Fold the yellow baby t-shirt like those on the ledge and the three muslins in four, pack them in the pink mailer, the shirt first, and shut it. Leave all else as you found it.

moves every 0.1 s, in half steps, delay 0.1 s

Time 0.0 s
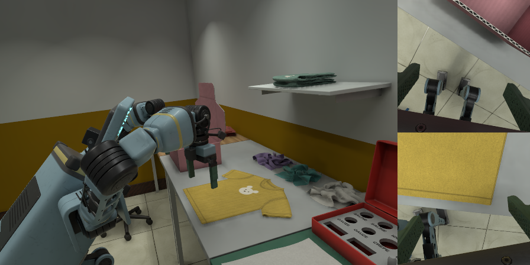C513 R496588438500600499560499420110e446546382 L448589539501600500560500420110e387564578

hold
R500498500 L500498500
R498490499e503496497 L498490499e504502499
R498482499e506490493 L498480499e507500498
R499474498e507482491 L500472500e507490496
R501466498e504472493 L500466500e504482493
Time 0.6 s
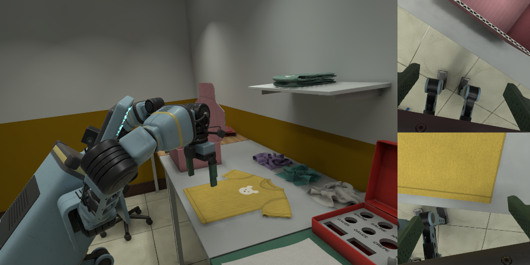C513 R496585438500600499560499420110e446545381 L447587539501600500560499420110e388564578

R500458500e503462497 L499458498501500498500e502474492
R498452499e501456498 L499452498e499464489
R498446499501500498500e499454498 L500446500e496454484
R500448500e498454499 L500448500e494452486
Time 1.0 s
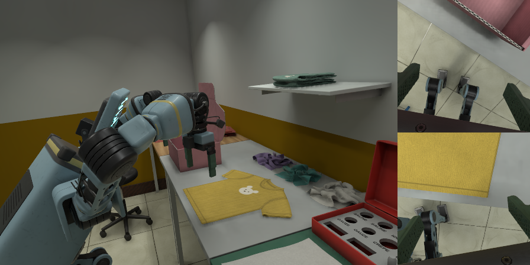C513 R495576438500600499560499420110e447538380 L447578539501600500560499420110e388558576

R500456500e500456500 L498456499e493456490
R500464500e501458498 L500464500e494462492
R500462500e499456498 L500464500e494462490
R500460500e498456499 L500460500e494458490
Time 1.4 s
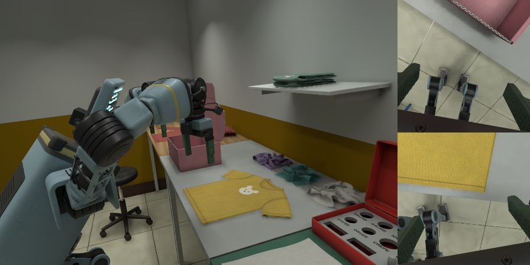C513 R495566438501600499560499420110e447528380 L447568539501600500561499420110e387549573

R500460500e500458500 L500460500e494458490
R500460500e500458500 L502460501e494458490
R500460500e498456499 L502460501e494460490
R500458500e498456501 L500458500e494458490
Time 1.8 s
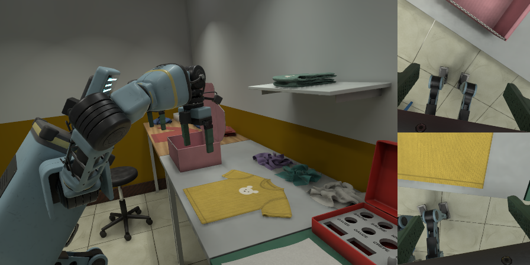C513 R495557438501600500560499420110e446518380 L447559539501600500560499420110e385540571

R501460502e499458502 L500460500e494460490
R502462501e499460502 L500462500e496460493
R502460501e499460502 L502460501e496458491
R500460500e499460502 L500460500e496460491
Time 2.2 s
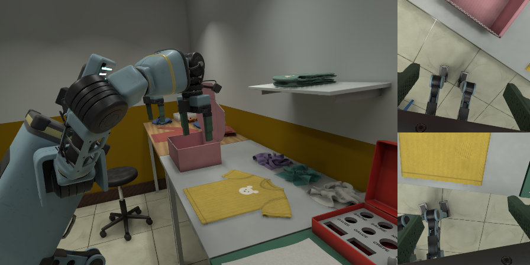C513 R495549438501600499560499420110e446509380 L447550539501600500561499420110e384531569

R500462500e499460502 L500460500e496460493
R500460500e499460502 L500460500e496460491
R500460500e499460502 L502460501e496460491
R500460500e499462502 L500462500e496460491
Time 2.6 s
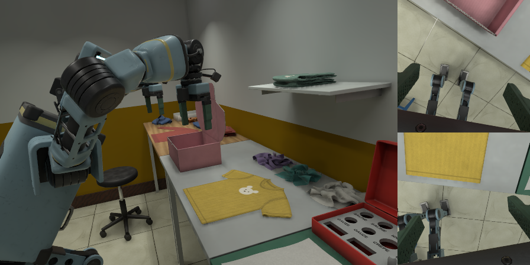C513 R495540438501600499560499420110e446501381 L447541539501600500561499420110e384522567

R501462502e499462502 L500462500e496462493
R499460502e499462502 L500462500e498462493
R500460500e499462502 L500460500e496460493
R500462500e499464502 L500462500e496460493
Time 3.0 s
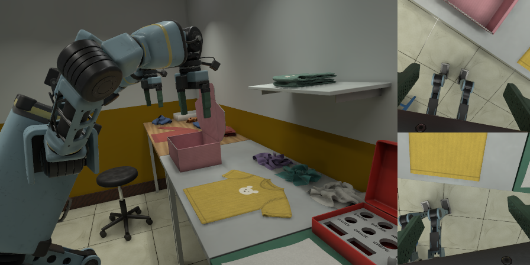C513 R495531438501600499560499420110e446492381 L447533539501600500561499420110e383513565

R500460500e499464502 L502460501e498460491
R500460500e499462502 L502460501e498460491
R500460500e499462502 L500460500e498460493
R502460501e501462502 L500460500e496460493
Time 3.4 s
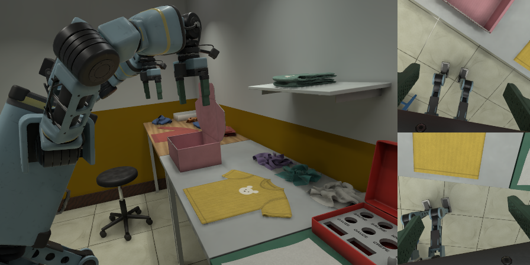C513 R495523438501600499560499420110e445484381 L447524539501600500561499420110e382505563

R502462501e501462502 L500462500e498460493
R500468500e502462501 L500468500e497464495
R500476500499500502500e502466499 L501476502e497468497
R500484500e504476499 L501484502499500502500e499478498
